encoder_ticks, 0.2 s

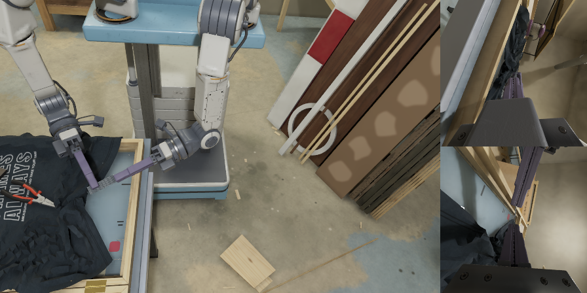R joints 24 66 118 126 72 -93, 777 -200 71, 80 49 -34, 30 17 94, 0. L joints -17 73 101 132 75 -65, 757 -142 70, 43 -88 -19, 39 -1 92, 0. Torso joints 809. Camera 1173 7 702, -63 13 -77, 9 99 10
2318,2795,3393,3483,2871,994,0,1858,2884,3195,3545,2903,1305,0,809

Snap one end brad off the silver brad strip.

2319,2795,3392,3493,2870,989,0,1861,2879,3203,3541,2898,1305,0,809
